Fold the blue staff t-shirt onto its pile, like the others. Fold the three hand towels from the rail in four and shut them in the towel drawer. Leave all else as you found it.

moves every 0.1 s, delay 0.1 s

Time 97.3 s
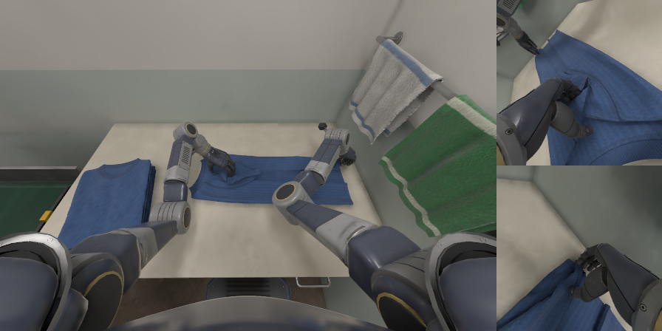C554 R606657368500600500594500535050t515515624i521579625m504579625r487580622l472582610e534609295 L472660352500600500402500522073t515496624i521408625m505408625r487410622l472409608e448620287 E500554

R500482498t500494500i500506500m500506500r500506500l500505500
R500481498e496492506 Li500500501m499501501
R501481498t500494500i500506500m500506500r500506500l500505499 Lm499501500
R501481498 Lt500499500m499500500r500502500l500502501
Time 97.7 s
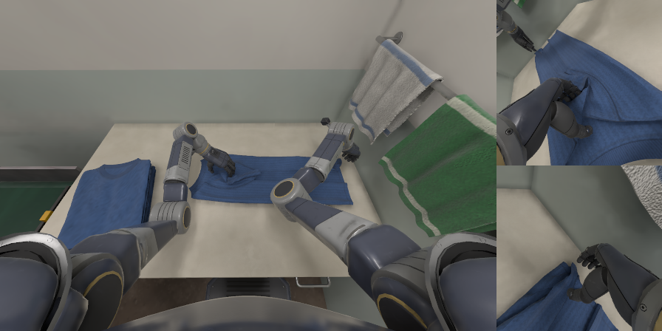C554 R607649367500600500594500535062t515508624i521586625m504586625r487586622l472588609e533607297 L472660352500600500402500522072t515496624i521409626m504409626r487410622l472409608e448620287 E500554

R496486496500496500500t500494500i500506500m500506500r500506500l500505498 Lt500494500i500503500m500501500r500504500l500503501
R489494492500489500500 Lt501490500i500505500m500502500
R484499489500485500500t500494500i500506500m500506500r500505500l501503499 Lt501488500i500506500m500503500l500502500
R483499488500483500500 Lt500493500i500505500m500504500r500503500l500503500
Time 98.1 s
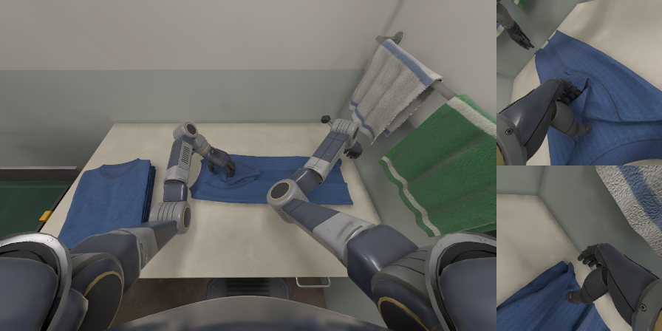C554 R603646365500600500588500548075t515502624i521592625m504592625r487592622l472593607e529609293 L472660352500600500402500522061t516487625i521412626m504411625r487414622l472412609e448620287 E500554

R483499488500483500500t500494500i500505500m500505500r500505500l501503499 Lt500498500m500503500r500502500l500502500
R484500489500483500500l500504498e493509485 L499501499t499506500i500500499m500500499r500498500l500498500
R484500489500483500500t500494500i500505500m500505500r500506500l499506497e494508486 Lt499511500i500497500m500498500r500495500
R483500489500483500500 Lt500511500i500496500m500497500r500494500l500495499
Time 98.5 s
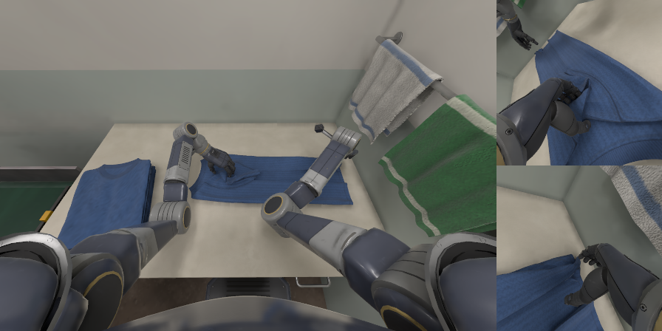C554 R595646360500600500572500569088t515495624i521598625m503598625r487598622l473598605e526614286 L472660352500600500402500522063t515489625i521412625m504412625r487413622l472411609e448620287 E500554

R483500488500483500500t501495500i500503501m501506500r500506500 Li500497500
R483499488500484501500l500501500 Li500497500
R484499489500484501500t500496499i500505499m500506500r500505500l500503499 Lt500502500m500498501
R484500489500483500500t500497499l500504498 Ll500499500
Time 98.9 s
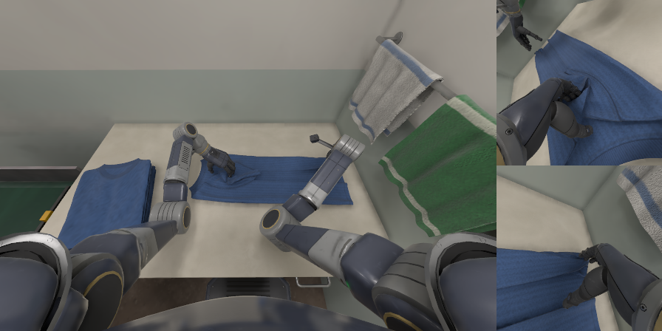C554 R588645355500600501552499585096t515490624i521603625m504604625r487605622l472602604e526619278 L472660352500600500402500522072t515496625i521409626m504409625r487409622l472408608e448620287 E500554

R484503489500484500500
R484509491500487500500 Li500499499
R485513492499489501500 Lt500497500m500501500r500504500l500504501
R485514492499489501500e503508484 Lt500492500i500503500m500502500
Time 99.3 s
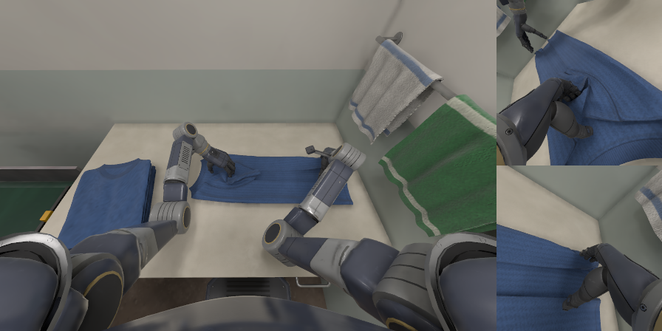C554 R581649351500600500532500595096t515488623i521606624m504606625r487607622l472605602e528624270 L472660352500600500402500522073t515497625i521409625m504409625r487410622l472409608e448620288 E500554

R488510493500491500500e502506487 Lt500489500i500505501m500504500r500504500l500504501
R494504496 Lt500494500r500504500l500503500
Li500504500m500504500r500505500l500504500
Lm500504500r500505500l500504500
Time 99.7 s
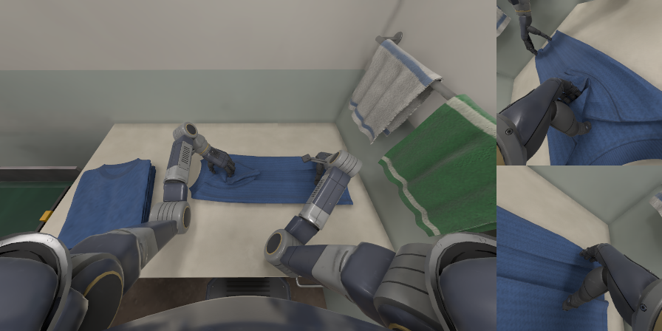C554 R577652350500600500525500597096t515488623i521606624m504606625r487607622l472605602e528625267 L472660352500600500402500522061t515488625i521413626m504412625r487416622l472415609e448620288 E500554

Lt500501500
Lm500503500r500503500l500502500
hold
R500500500
Lt500501500l500501500
hold
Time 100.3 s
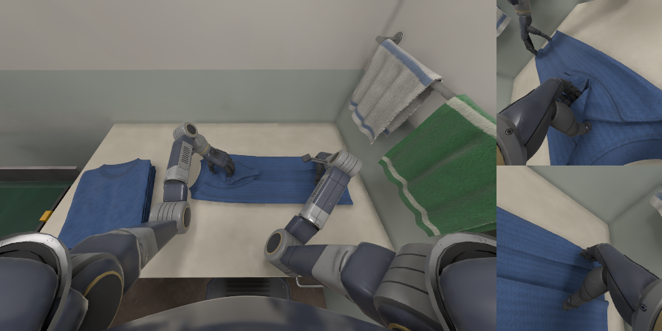C554 R577652350500600500525500597096t515488623i521606624m504606625r487607622l472605602e528625267 L472660352500600500402500522060t515489625i521414625m504414625r487420622l472418609e448620288 E500554

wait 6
R499501499
R500504499
R500507499501500500500
R501509498
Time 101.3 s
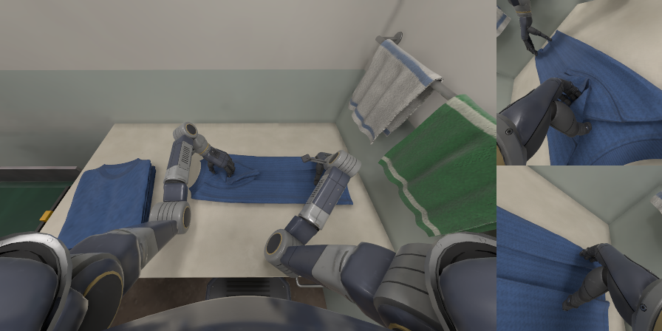C554 R578653350500600500525500597096t515488623i521606624m504606625r487607622l472605602e529626265 L472660352500600500402500522060t515489625i521414625m504414625r487420622l472419609e448620288 E500554

R501511498
R500511499
R500511499501500500500
R501510498
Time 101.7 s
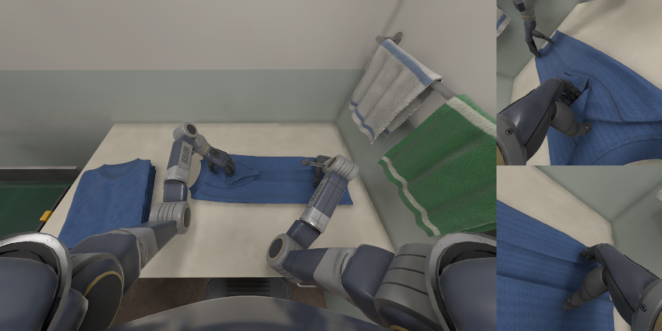C554 R578658350500600501525499597096t515488623i521606624m504606625r487607622l472605602e530627262 L472660352500600500402500522060t515489625i521414625m504414625r487420622l472419609e448620288 E500554

R501507498
R500505499
hold
hold
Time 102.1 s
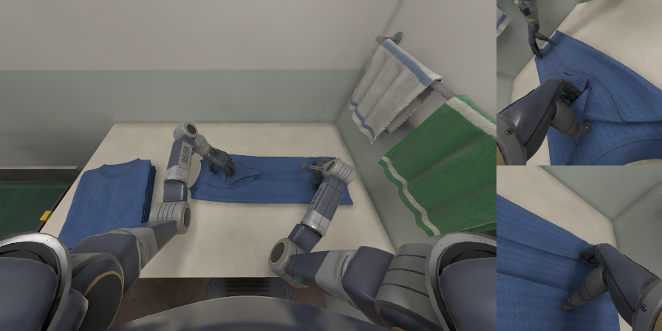C554 R578661350500600502525498597096t515488623i521606624m504607625r487607622l472605602e531628261 L472660352500600500402500522060t515489625i521414625m504414625r487420622l472419609e448620288 E500554

hold
L499500498
R499501500500499500500 L499501496501498500500
R498501502500497500500m500499501 L498501493500497500500
R497501504500496500500i500499500 L497500490500496501500
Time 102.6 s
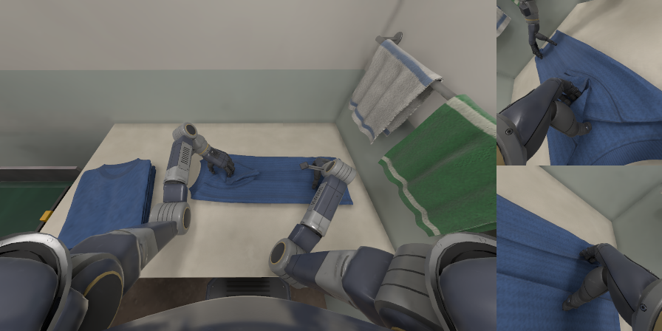C554 R578661350500600502524498597096t515487623i521606624m504607625r487607622l472605602e532628261 L472660351501600500402501520060t515489625i521415625m504415625r487420622l472419609e448621286 E500554

R496501505500495500500 L496501487500495501500
R495501506500494500500t500502500m501500500 L495501485500494500500
R494501507499494500500t500502501 L496501483500494500500
R494501507499494500500 L496501483500494501500
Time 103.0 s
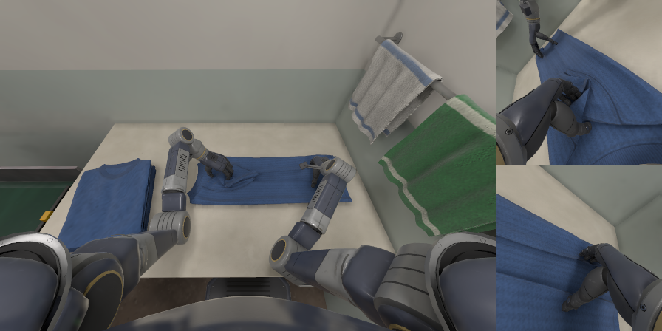C554 R576661353501600503516497599096t515487622i521605624m504606625r487607622l472605602e532627264 L470660346501600501401501512060t515489625i521415625m504415625r487420622l472419609e448626278 E500554

R494501507500493500500t500502501 L496500483499493501500
R494501507500493501500 L497501483499493500500r500501500
R494501507499493501500 L497501483500494500500
R494501507499493500500 L497501483500494501500
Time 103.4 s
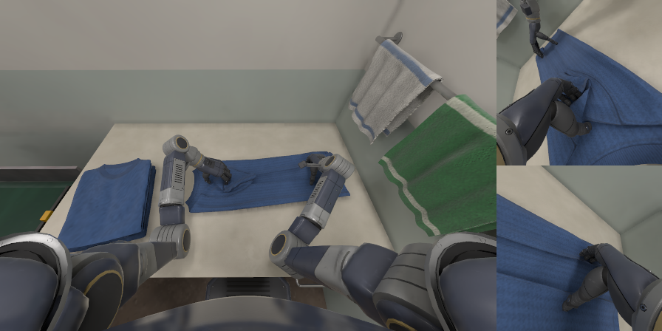C554 R574661356500600502507498600096t515487623i521605624m504606625r487607622l472605602e532626268 L469660339501600500400501502060t515489625i521415625m504415625r487421622l472419609e449630270 E500554

R492501507500493500500t500502500 L498501483499493501500
R492501506500494500500t500502500i500501500 L498500484500493500500
R492501506500494500500 L498501484500493500500
R492501507500493500500 L498501483499493501500
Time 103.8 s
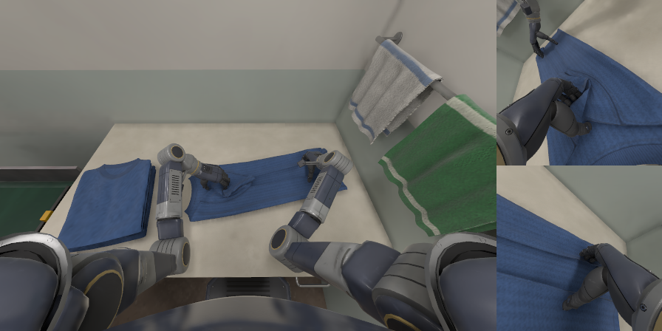C554 R570661359500600502497498600096t515488623i521606624m504606625r487607622l472605602e532626270 L468660333501600501400501492060t515489625i521415625m504415625r487421622l472419609e450632261 E500554

R492501507500493500500i500499500 L499501483499494501500
R492501506499493500500t501502500 L500501484500494500500
R492501506499493500500e498495510 L500501484500493500500
R491501506500494500500t500503500e497495509 L499501484500493501500
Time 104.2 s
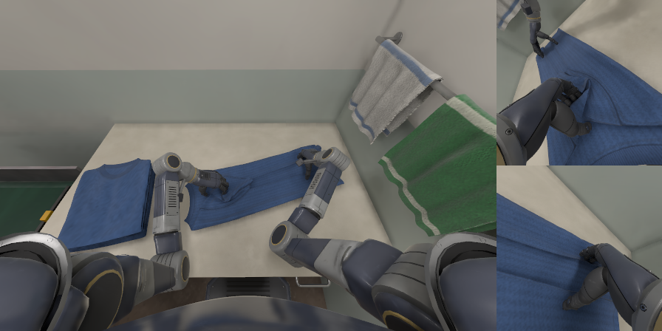C554 R567661363500600502487498599096t516489623i521606624m504606625r487607622l472605602e532624274 L468660326501600501402501482060t515489625i521415625m504415625r487421622l472419609e450634253 E500554

R490501506500494500500t500503501 L499500484500494501500
R491501506500493500500t500503501 L500501484499494500500
R491501506499493500500 L501501484499493500500
R490501506499493500500 L501501484500493501500
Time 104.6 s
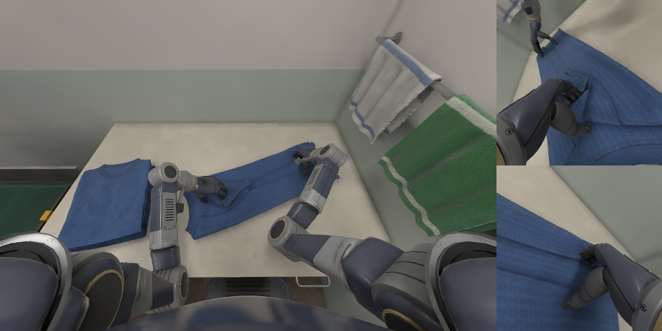C554 R563661366500600502478498598096t516491623i521606624m504606625r487607622l472605602e532623276 L468660320501600500404501472060t515489625i521415625m504415625r487421622l472419609e451634244 E500554

R490501506500493500500 L501501485500494501500
R490501505500494500500t500501500 L502501485499494500500
R490501505500494500500 L502501485499493500500
R490501505500493500500m500501500 L502501486500494500500
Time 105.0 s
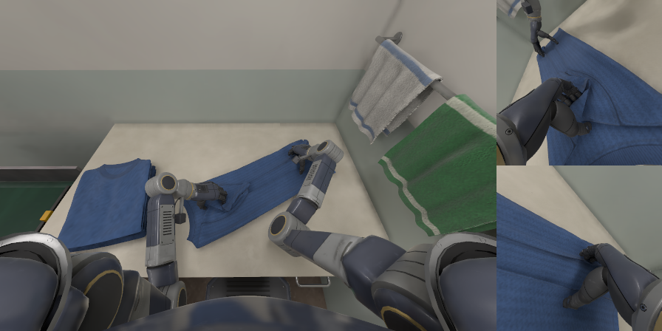C554 R559661368500600502469498595096t516491623i521606624m504606625r487607622l472605602e532621279 L468660313500600500407501462060t515489625i521415625m504415625r487421622l472419609e452634235 E500554

R493501503 L501501490
hold
L500501498499500501500
hold
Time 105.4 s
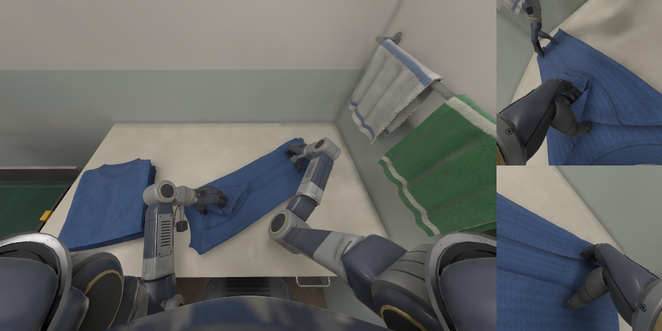C554 R557661370500600502464498593096t516491623i521606624m504607625r487607622l472605602e532621279 L468660310501600501409501458060t515489625i521415625m504415625r487421622l472419609e452633231 E500554

hold
hold
hold
hold
Rm500500501
hold
hold
hold
hold
Rm501500499
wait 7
Rm500499501
hold
Ri499500500
hold
Rt500501500
R498501500499498500500 L501501495500498500500
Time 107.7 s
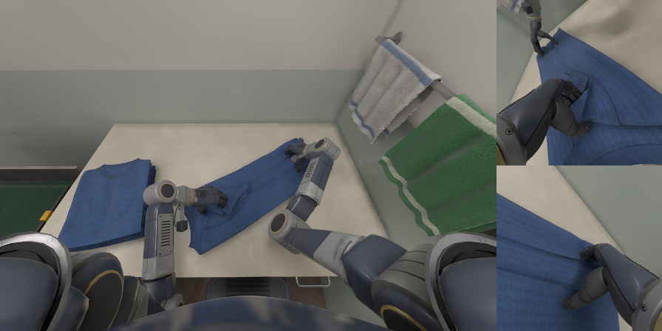C554 R556661370500600502464498593096t516491623i521606624m504606625r487607622l472605602e532621279 L468660310500600500409500458060t515489625i521415625m504415625r487421622l472419609e452633231 E500554

R493501503499495500500i501500500 L502501490500495500500
R489501504500494500500 L503501486500494500500
R488501504500494500500 L503501485499494501500
R488501504499493500500 L503501486499494501500
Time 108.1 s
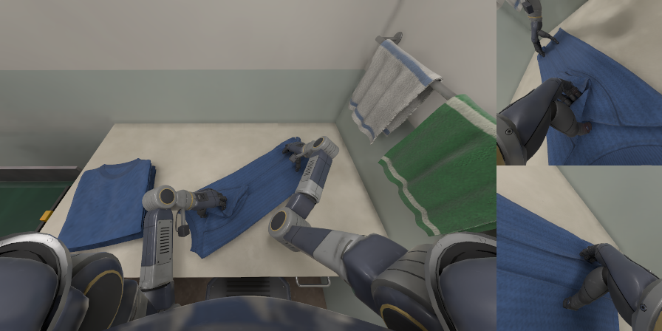C554 R553661371499600502459497591096t516491623i521606624m504606625r487607622l472605602e532620281 L469660306501600501412501452060t515489625i521415625m504415625r487421622l472419609e453632223 E500554

R489501504499493500500 L503501486500493500500
R488501504500493500500 L504501486500493500500
R487501504500493500500 L504501486499494500500
R488501504499493500500 L504501486499494500500
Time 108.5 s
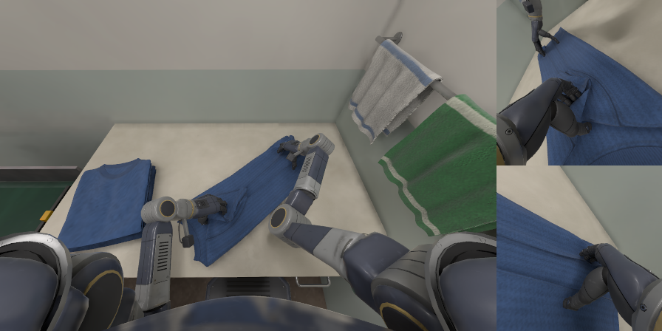C554 R548661373499600502450497586096t516491623i521606624m504606626r487607622l472605602e532619283 L471660301500600501418501443060t515489625i521415625m504415625r487421622l472419609e453628214 E500554

R488501504499494500500m499500500 L504501487500493501500
R487501503500494500500 L505501487500493501500
R487501502500493500500m500501500 L505501487499494500500
R487501502499493500500 L505501487499494500500
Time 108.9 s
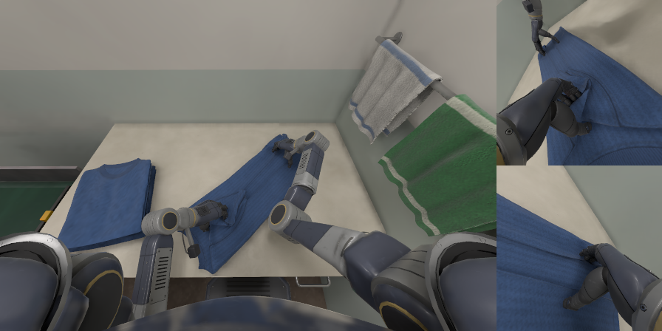C554 R543661375499600502443497582096t516491623i521606624m503606625r487607622l472605602e532618285 L472660296500600501423500436060t515489625i521415625m504415625r487421622l472419609e454625207 E500554

R487501503499493499500 L505501487500493500500
R486501503500493499500e497494506 L505501487500493500500
R486501502500493500500 L505501488499494500500
R486501501500494500500t499501501m501500500 L506501488499494501500
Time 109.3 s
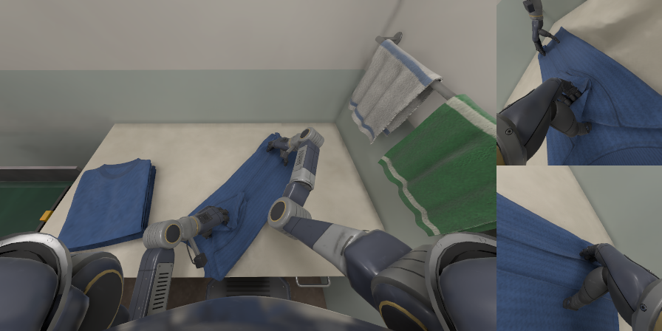C554 R537661377499600502434498575096t516491623i521606624m503607625r487607622l472605602e531615287 L475660291500600501431501428060t515489625i521415625m504415625r487421622l472419609e455618197 E500554

R486501502500494500500 L506501488500493501500
R485501502499493500500 L506501488500493500500
R486501501499493500500 L506501489499494500500
R486501501500493500500 L506501490499494500500
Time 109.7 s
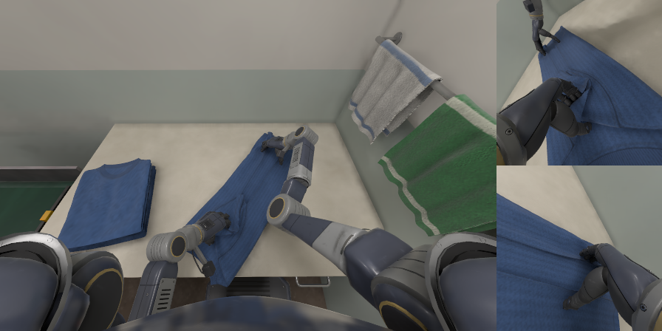C554 R531661378498600501427498569096t515490623i522606624m504606625r487607622l472605602e531614289 L477660286500600501439501421060t515489625i521415625m504415625r487421622l472419609e457611190 E500554

R486501501500493500500 L507501490500493500500
R486501500500493500500t501502500 L507501489500493500500
R485501500500493500500 L507501490499494500500
R485501500500494500500 L507501490499494500500
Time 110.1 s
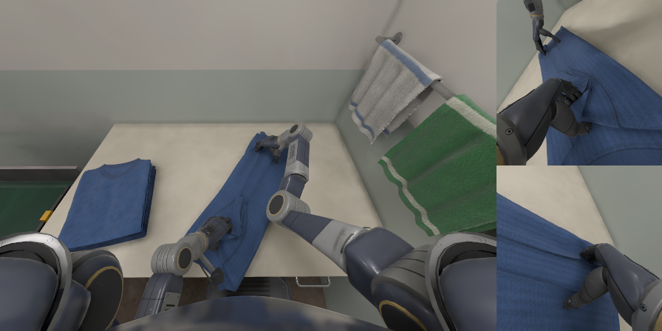C554 R524661379498600501421498561096t515490623i522606624m504606625r487607622l472605602e530612291 L480660282500600501447501415060t515489625i521415625m504415625r487421622l472419609e460604184 E500554

R485501500500494500500 L507501490500493500500
R485501500500493500500 L507501491500493500500
R485501499500493499500t500502500 L508501491499494500500
R485501499500493499500 L508501491499494500500e512483493
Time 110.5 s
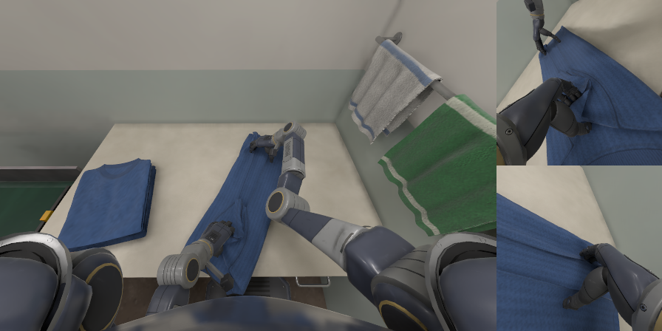C554 R518661379498600501415498553096t516491623i522606624m504606625r487607622l472605602e530610293 L483660279500600501456501410060t515489625i521415625m504415625r487421622l472419609e466596180 E500554

R485501499500493500500t500501500 L507501492500493500500e510483494
R485501499500494500500 L507501492500493500500e511483495
R485501498500494500500 L508501492499494500500e512484496
R484501498500493500500 L508501492499493500500e507486496
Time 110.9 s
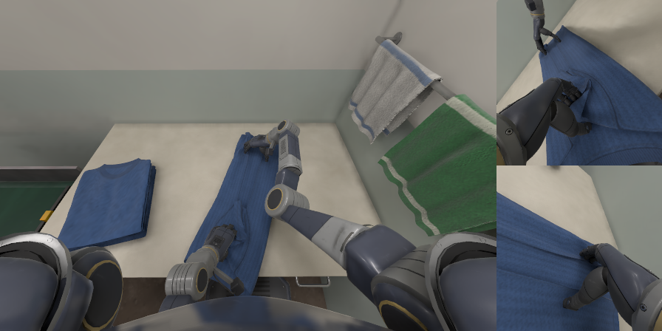C554 R512661379498600501411498546096t516491622i522606624m504606625r487607622l472605602e529609294 L486660276500600501464501407060t515489625i521415625m504415625r487421622l472419609e469590178 E500554

R484501498499493500500 L508501493500493500500e500490496
R485501497499493499500 L508501493500494500500e493495496
R485501497500493499500 L508501493499494500500e488500497
R484501496500493500500 L508501493499493500500e487502498
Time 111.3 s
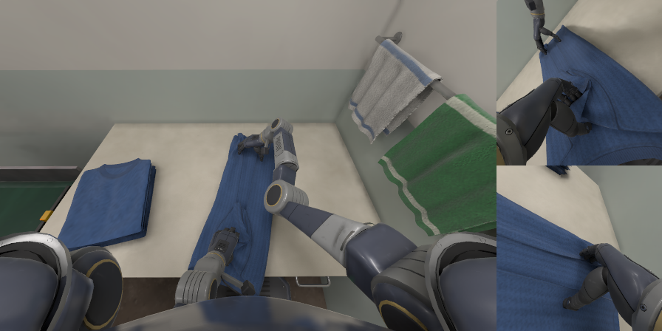C554 R505661378498600501407498536096t516491622i522606624m504606625r487607622l472605602e528606296 L489660273500600501475500403060t515489625i521415625m504415625r487421622l472419609e468585175 E500554

R484501496500493500500 L509501494500493500500e489502498
R484501496500494499500 L509501494500494500500e492502500
R485501496500494499500 L508501494499494500500e494502500
R486501496500494500500t499501500 L507501495499494500500e496502500
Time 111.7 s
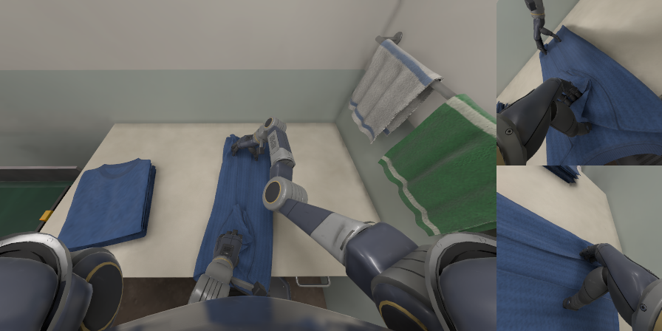C554 R498661377498600501404498527096t516491623i522606624m504606625r487607622l472605602e527603298 L493660271500600501484500401060t515489625i521415625m504415625r487421622l472419609e465585175 E500554

R489501497500495500500i499500500 L506501496500495500500e498502500
R492501497500496500500 L505501497500496500500e498503500
R495500497t499501501 Le497504501
R497500498500498499500 L502501498499499499500
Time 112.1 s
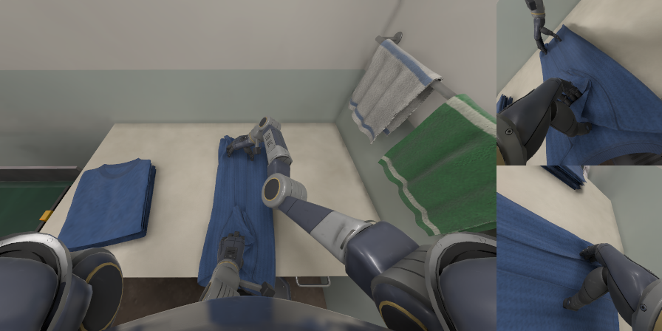C554 R493661376497600501402497521096t515491622i521606624m504606625r487607622l472605602e527602298 L495660270500600501491501400060t515489625i521415625m504415625r487421622l472419609e464586175 E500554

hold
Rt500502500
R501501499500500500500
Rt500502500
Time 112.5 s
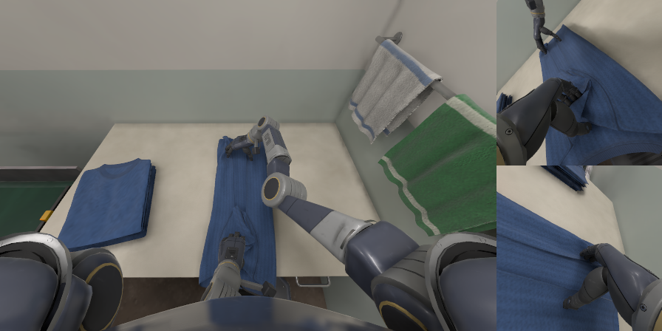C554 R493661376498600501402498520096t515491623i521606624m504607625r487607622l472605602e527602299 L495660270500600500492500400060t515489625i521415625m504415625r487421622l472419609e464586175 E500554

Rt500502501
hold
Rm500500501
Rt501502500
Rt501501500
R500501499
hold
hold
Rm499500499
Rt500501500
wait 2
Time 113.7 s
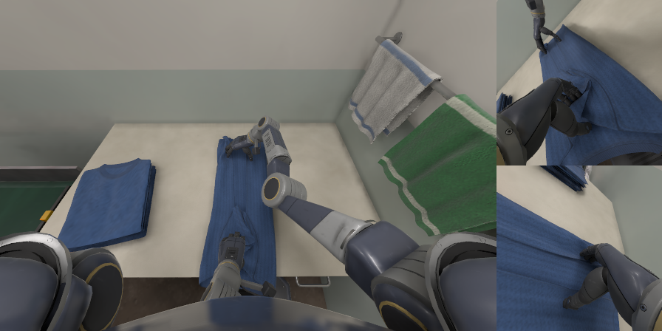C554 R493661376498600501402498520096t515491623i521606624m504606625r487607622l472605602e527602299 L495660270500600500492500400060t515489625i521415625m504415625r487421622l472419609e464586175 E500554

hold
hold
Rm500499501
hold
Rm501499501
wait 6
E509501
E530503
E559506
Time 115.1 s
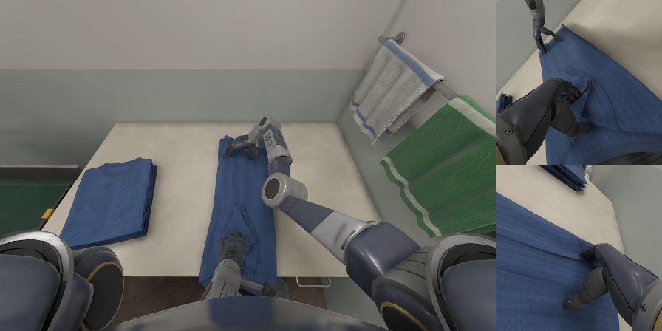C554 R499661376498600501403498524096t516491623i521606624m504606626r487607622l472605602e529602298 L497660270500600500488500401060t515489625i521415625m504415625r487421622l472419609e461586176 E502555

Rm500500499 E590509
E617512
E638514
E652515
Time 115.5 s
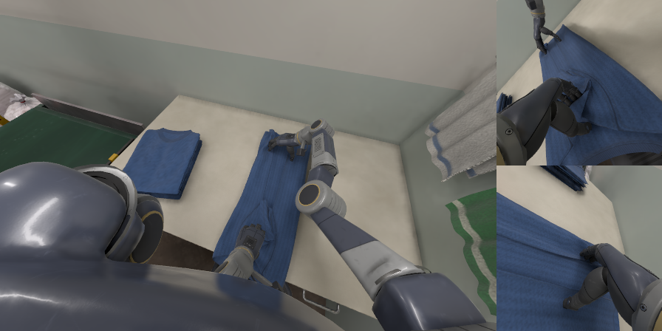C557 R564660364498600502424498565096t515491623i521606624m504606624r487607622l472605602e556601280 L515659270500600500445500416060t515489625i521415625m504415625r487421622l472419609e441585201 E529557

Rm500500501 E656515
Ri501500500 E652515
E639514
E618512
